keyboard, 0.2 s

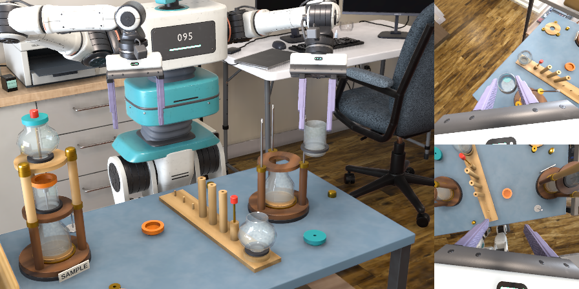R -205 522 1408, -1 100 1, -98 0 -19, 100. L 216 507 1316, -9 87 -49, -98 1 19, 51. Base. Camera 779, -1 39 92, 100 2 0

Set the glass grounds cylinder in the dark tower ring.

L> a33 r13 w28 q3 x9
